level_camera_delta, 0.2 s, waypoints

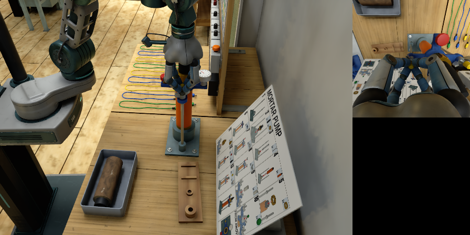R 12 502 704, 0 100 0, 77 0 64, 11, tips 0 -16 156, 16 0 156, 0 14 157, -14 0 157. Base. Camera 794, -1 67 74, 100 1 0

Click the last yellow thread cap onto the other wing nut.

R500500500499500500507t500496500i504500500m500504500r496500500 B500500500
